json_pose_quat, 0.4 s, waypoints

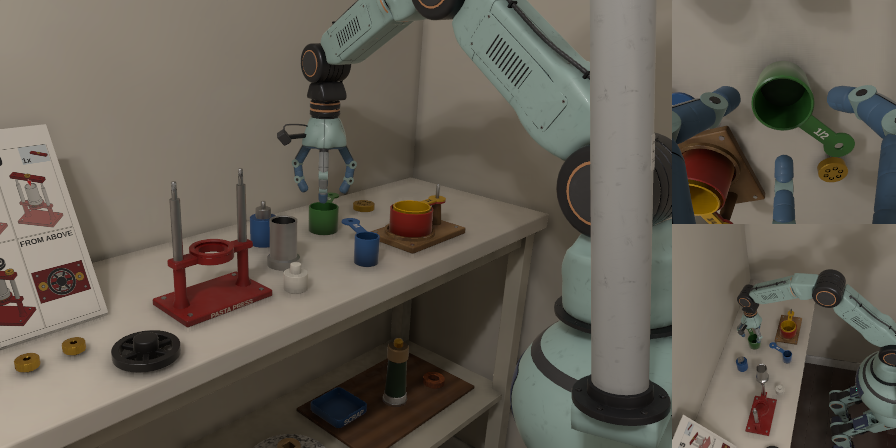R 561 -159 929, 0 -1 -100, 61 -80 1, 77, tips 0 -47 146, 40 23 146, -40 23 147. Base. Camera -201 809 1295, 57 -75 -34, -79 -61 3
{"arm": {"position": [0.561, -0.159, 0.929], "rotation": [0.003, 0.948, 0.319, 0.000], "gripper": 0.077, "thumb": [0.000, -0.047, 0.146], "index": [0.040, 0.023, 0.146], "middle": [-0.040, 0.023, 0.147]}, "base": [0.000, 0.000, 0.000]}

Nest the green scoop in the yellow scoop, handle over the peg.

{"arm": {"position": [0.560, -0.159, 0.898], "gripper": 0.069, "thumb": [0.000, -0.043, 0.146], "index": [0.038, 0.022, 0.146], "middle": [-0.038, 0.022, 0.147]}}
